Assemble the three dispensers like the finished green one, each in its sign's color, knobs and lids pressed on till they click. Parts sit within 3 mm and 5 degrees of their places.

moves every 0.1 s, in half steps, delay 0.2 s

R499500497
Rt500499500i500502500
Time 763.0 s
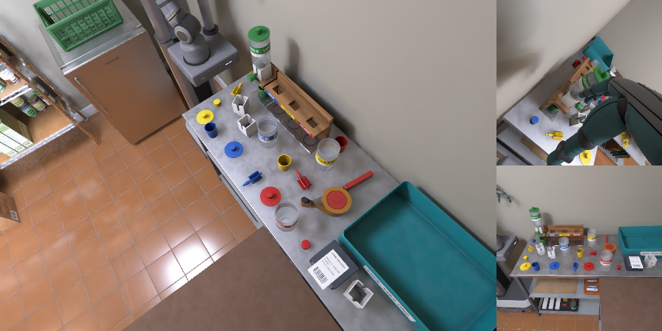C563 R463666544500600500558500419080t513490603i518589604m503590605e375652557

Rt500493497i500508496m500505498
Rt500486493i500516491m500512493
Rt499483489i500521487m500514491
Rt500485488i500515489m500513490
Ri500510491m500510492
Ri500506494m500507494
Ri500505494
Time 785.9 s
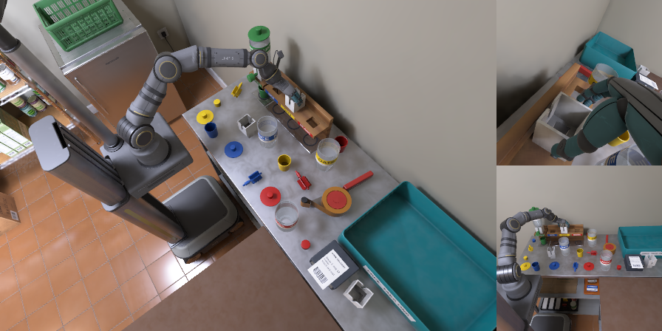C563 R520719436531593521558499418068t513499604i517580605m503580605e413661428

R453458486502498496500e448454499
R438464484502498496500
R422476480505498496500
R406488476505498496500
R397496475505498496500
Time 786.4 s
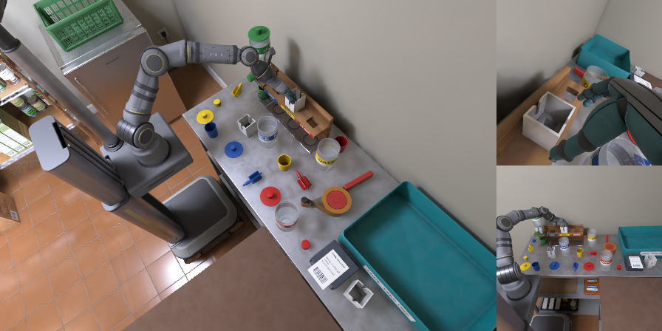C563 R511712434533592523558499419074t513496604i518583605m503582605e403653429

R393506475505496496500
R393514475505496496500
R397528475505496496500
R405538477505498496500
R420548479503498495500
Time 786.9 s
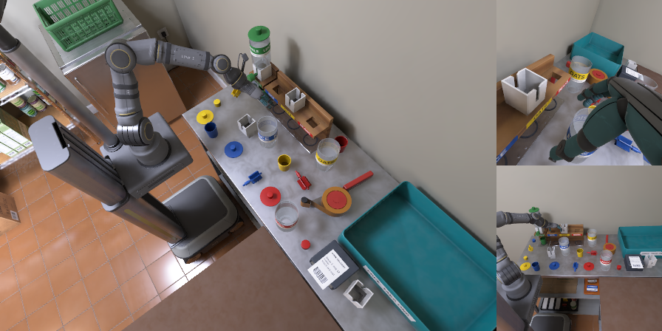C563 R488711428536589527561500420074t513496604i518583605m503582605e382641423

R436554483502498496500
R450556486502498496500
R460554489
R468550492504500497500
R472548494
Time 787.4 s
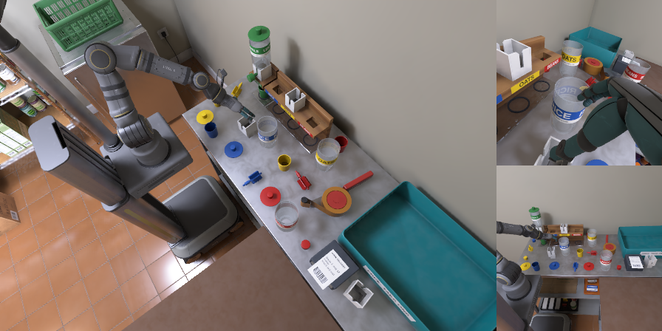C563 R470722424539587531562500422074t513496604i518583605m503582605e367641424

R474548493504498497500
R474548493
R481536494501498498500
R490520497
hold
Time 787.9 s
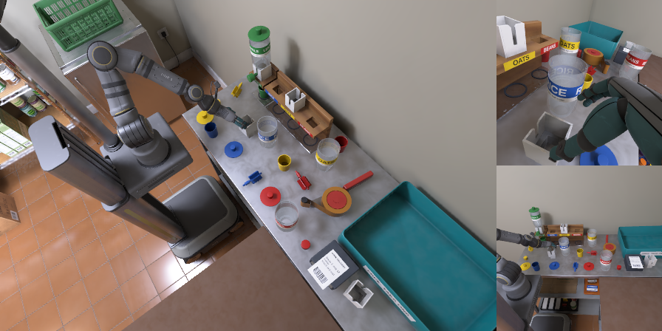C563 R463733422541585533563500422074t513496604i518583605m503582605e364647431

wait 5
R503500499
hold
hold
R513522509
R524542518500498500500
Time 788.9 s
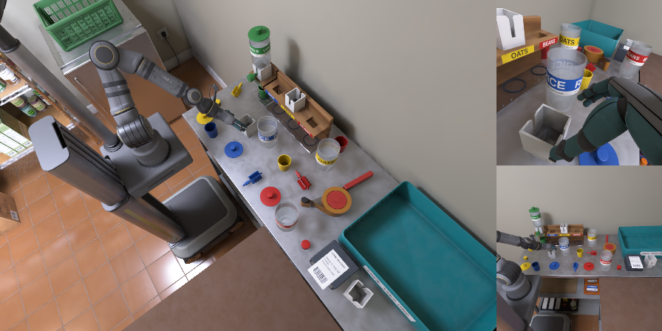C563 R462736422541585533563500423074t513496604i518583605m503582605e364648433

R530554524
R527550522502498501500
R523546517
R520540513
R513528509
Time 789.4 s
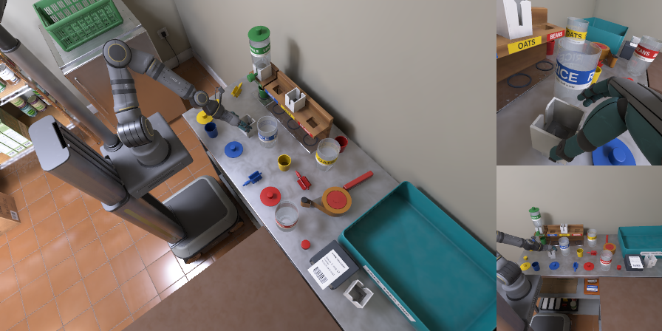C563 R466744426541585534564500423074t513496604i518583605m503582605e370655440

hold
hold
Rt500503500i500497500m500497500
Rt500505500i500495500m500495500
R503500499t500505500
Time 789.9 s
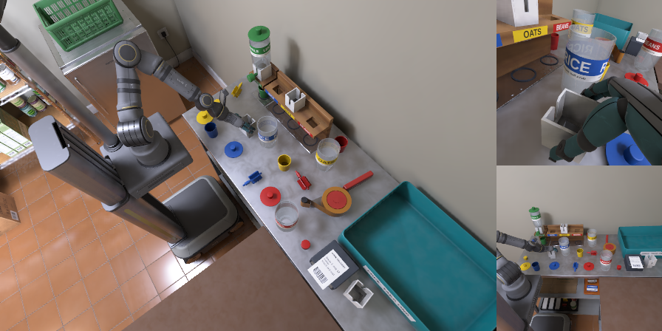C563 R469750428540585534564500423074t513496604i518583605m503582605e374659444

Rt500505500i500496500m500495500
Rt500505500i500495500m500495500
Rt500505500m500495500
Rt500505500i500495500m500495500
Rt500504500i500495500m500495500
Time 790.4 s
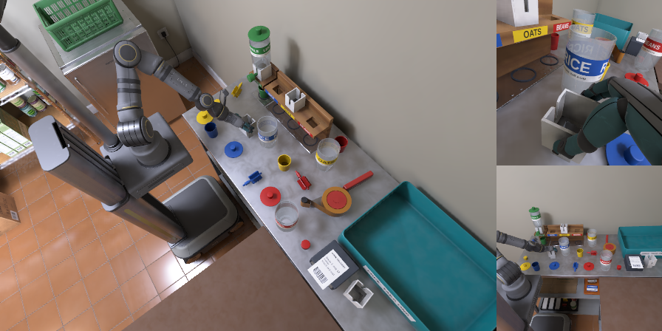C563 R469750428540585534564500423059t513503605i517575605m503575605e374659444

Rt500499500i501500500m500500499
Rt500508500i500496500m500498499
Rt500517499i500492500m500496499
Rt501523497i499487499m500493499
R501492498t501521498
R499464497t501521497i500485498m500491499
R497430494
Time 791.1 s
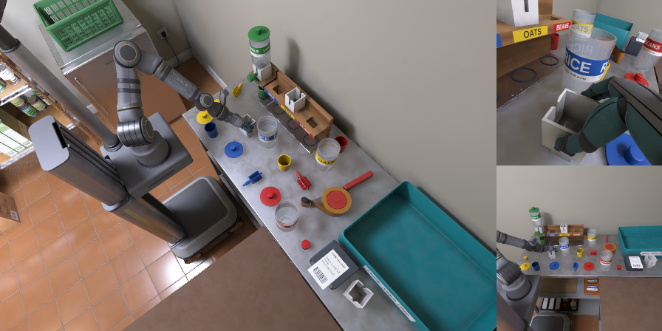C563 R469750428540585534564500423053t513507605i518572605m503573605e374659444

R491402488i500486499
R485388482500502500500
R479384479
R480382478498504499500e439446403
R491384475e449456406
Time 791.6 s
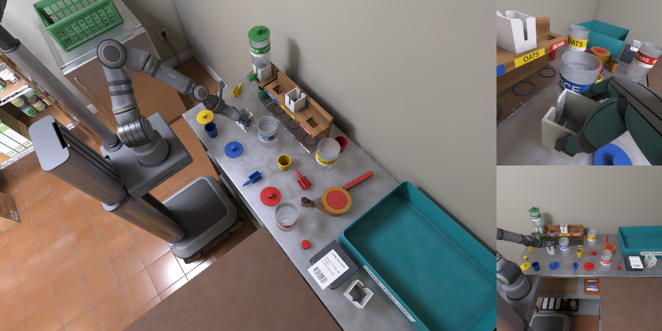C563 R467734426541585534564500423052t513506604i518571605m503572605e368648433

R506386472500504500500
R535398469500504500500
R563412468500504500500
R592440471
R605466471500502500500e599480461
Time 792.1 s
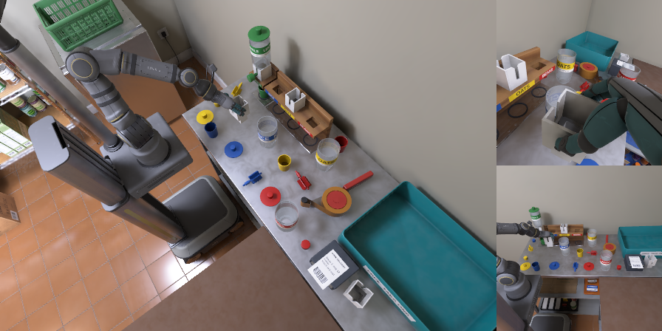C563 R466707420541585533562500422052t513506604i518571605m503572605e358638413

R595486477500502500500e597484453
R576492482501502498500t502522498e578492463
R560492490e555502496
R557496492
R572500489
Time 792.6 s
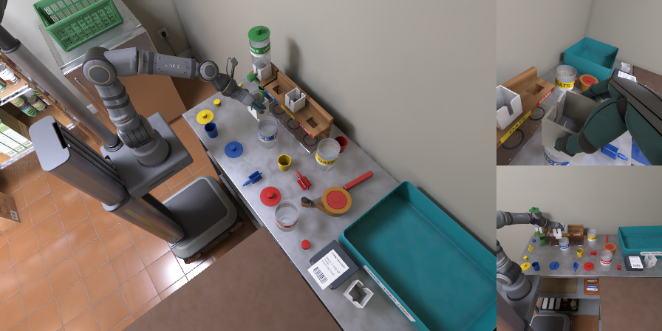C563 R487699414541585532561500420052t513506604i518571605m503572605e377633404

R595506486501502498500
R613516485
R620524489
R620532493500502500500
R618538501
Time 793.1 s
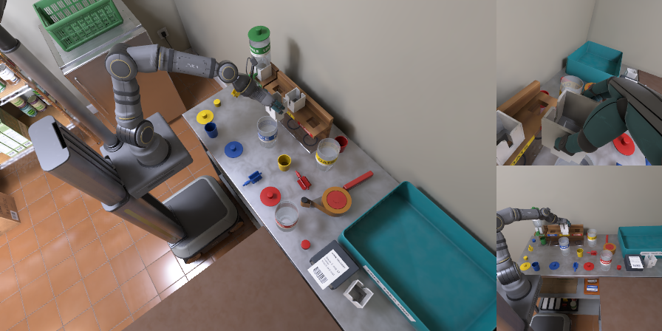C563 R505700412542585531560500420052t513506605i518571605m503572605e392639413

R615544506
R612548512501502498500
R586538509
R547522505
hold
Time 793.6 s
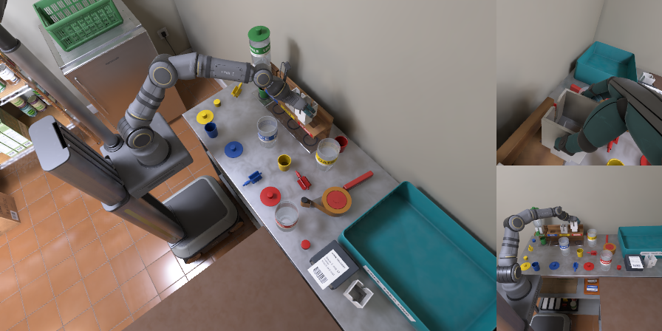C563 R532709413542585531559500419052t513506605i518571605m503572605e417656416

hold
hold
hold
hold
hold
hold
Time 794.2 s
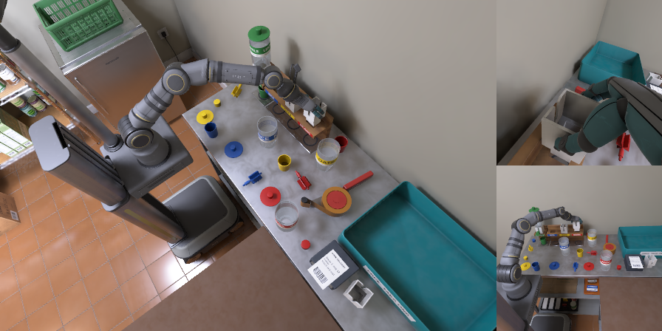C563 R538711413543585531559500419052t513506605i518571605m503572605e423662415

R498498499
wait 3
R502508501
R503516504
R503520504
R502516501
R498516499
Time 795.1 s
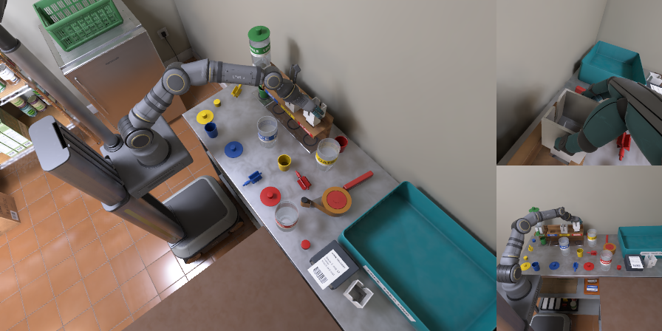C563 R538713414543585531559500419052t513506605i518571605m503572605e423662415

R498520499
R500528500
R500534500
R501536498
R500530500
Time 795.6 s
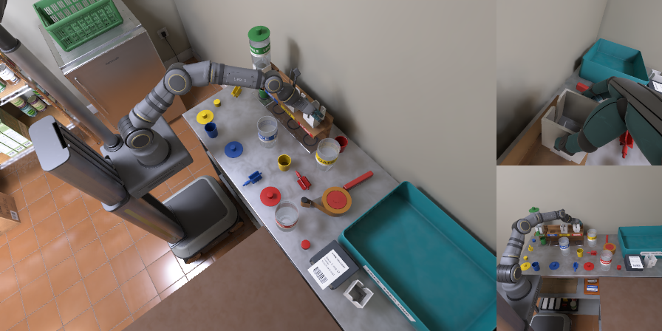C563 R538718414543585531559500419052t513506605i518571605m503572605e423664416

R500518500
R498508499
hold
hold
hold
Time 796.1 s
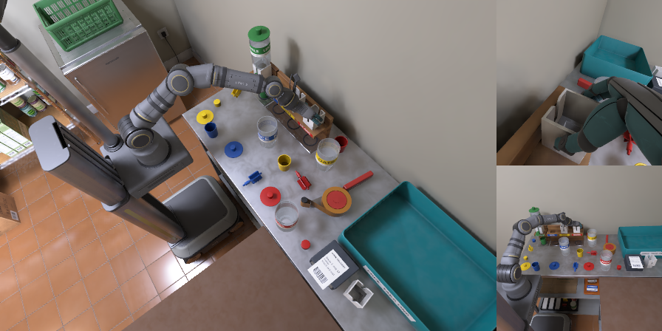C563 R538723414543585531559500419052t514506605i518571605m503572605e424666417

Rt500517499i499490500m501494500
Rt500506500i500496500m500498500
Rt500499500i500501500m500501500
Rt500499500i500501500
Rt500498500i500502500m500502500
Rt500498500i500502500m500502500
Rt500495500i500506500m500506500
Rt499495500
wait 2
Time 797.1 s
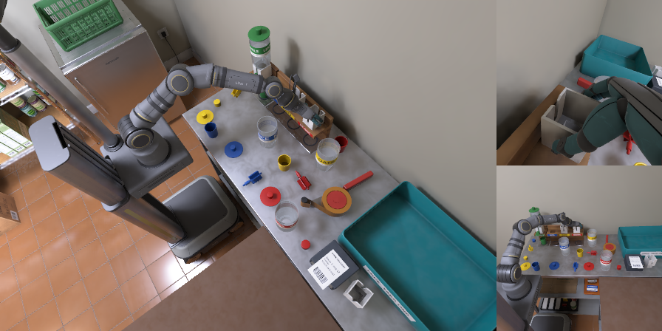C563 R538724414543585531559500419063t514501605i518577606m503577605e424666417

R499496497t499498500i500502500m500503500
R487478491i500502500
R473460478502496501500m500502500
R456462464504486500500
R444476453509476500500
R437492449511470501500
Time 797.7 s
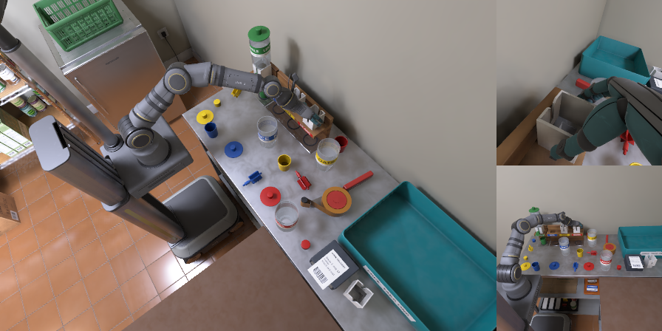C563 R536720412543585531559500419072t513497605i518581605m503582605e422662417

R432498449512466502500
R434500450512464502500
R436498451513464501500
R436496451513464501500
R436496451513464501500
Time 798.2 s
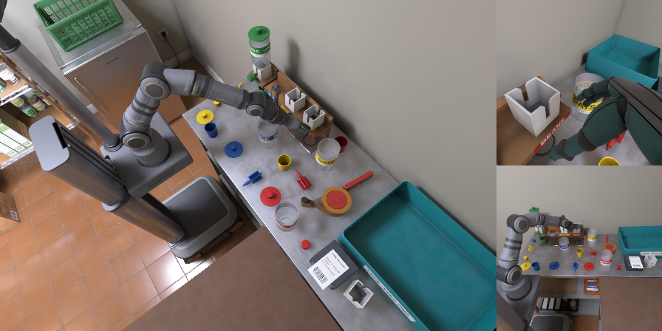C563 R521718401533582547576507435072t513497605i518581605m503582605e413646396

R434498450513464501500e453502383
R433500452515462501500
R432504458515460501500
R431508464518458501500
R427516476520456502500
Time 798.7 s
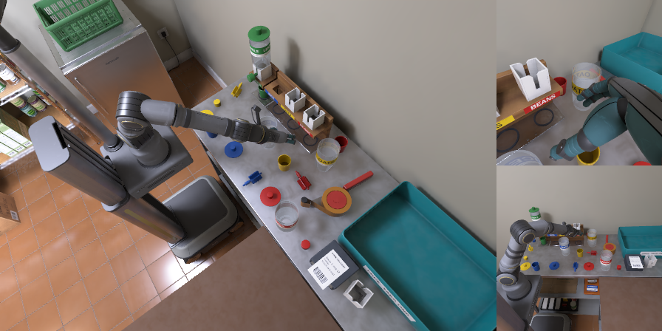C563 R505718391517577561591512460072t513497605i518581605m503582605e403644368

R425522486520454502500
R428528502518454501500
R431534512518456501500
R435538526517458502500
R440542533515460501500
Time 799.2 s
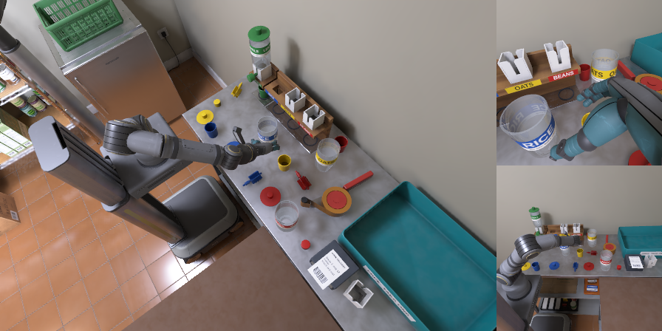C563 R487722386494569572599515494072t513497605i518581605m503582605e396650351

R445544543513460501500
R447544546513462501500
R448544549512464502500
R450544550512466502500
R450544550512466502500
